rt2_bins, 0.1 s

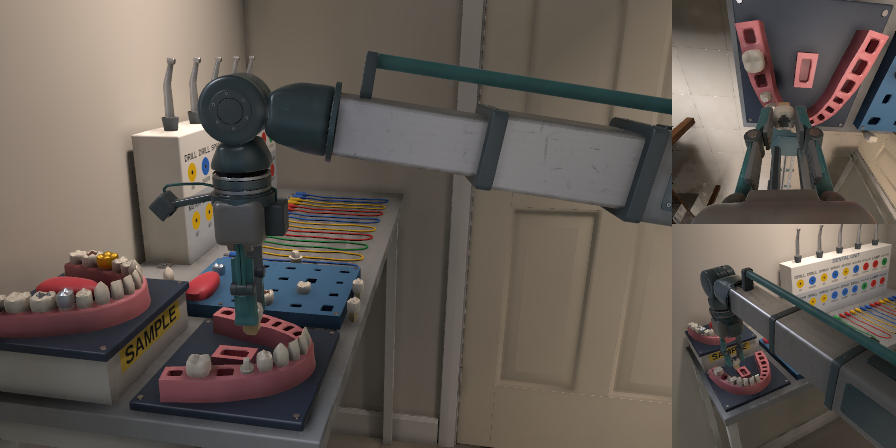R 755 116 959, 0 -1 -100, 11 -99 1, 25. Base. Camera 538 674 1241, 19 -94 -30, -98 -20 -1

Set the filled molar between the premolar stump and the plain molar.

0 130 131 122 128 128 130 191 128 128 128
